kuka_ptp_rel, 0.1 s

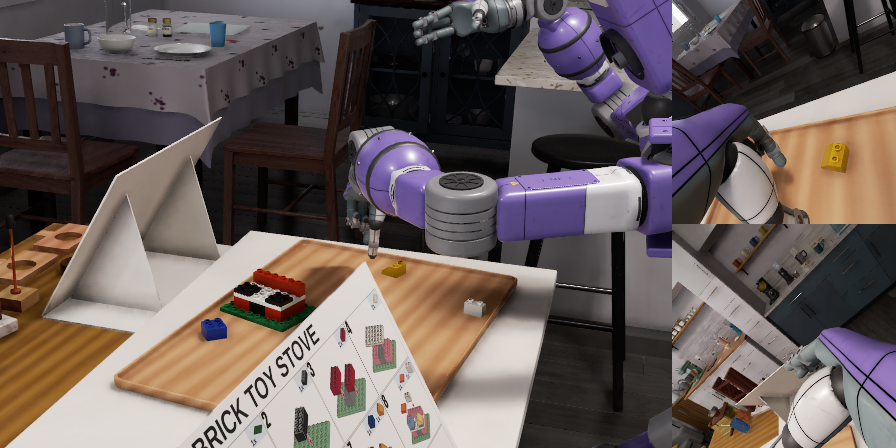R joints 77 72 3 116 -83 62 -91, 496 -248 417, 28 94 -21, 94 -31 -12, 96, tips 15 -12 123, 21 106 124, 4 106 125, -13 107 122. L joints 117 31 -85 91 92 -56 -10, 564 -3 77, 0 -1 -100, -39 92 0, 32, tips 16 -14 125, 15 -79 125, 6 -44 74, -10 -40 66. Torso joints 323. Base. Camera 190 1570 680, 25 -91 -33, -96 -28 3

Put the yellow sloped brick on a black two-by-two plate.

L: PTP_REL {A1 -0.74, A2 -1.24, A3 1.00, A4 -1.96, A5 2.70, A6 -1.63, A7 -5.93}
